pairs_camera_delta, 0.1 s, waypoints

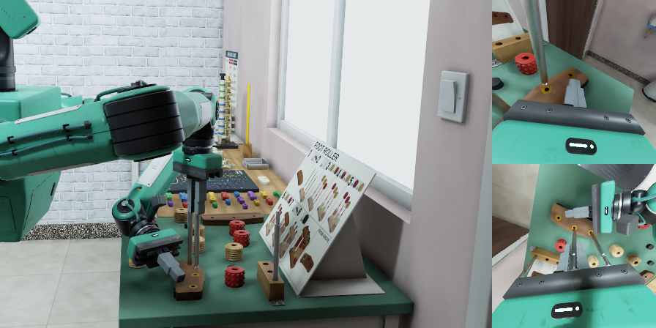R -104 92 1280, -3 98 20, -69 -17 71, 11. L -142 234 1271, 60 54 -59, -75 12 -65, 0. Camera 523, 3 -98 -20

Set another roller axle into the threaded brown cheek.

R: position x=+0 y=+4 z=+1 rotation rx=+0.0 ry=+0.0 rz=+0.0 grip=-11 | L: position x=+0 y=+5 z=+2 rotation rx=+0.8 ry=-0.2 rz=+0.9
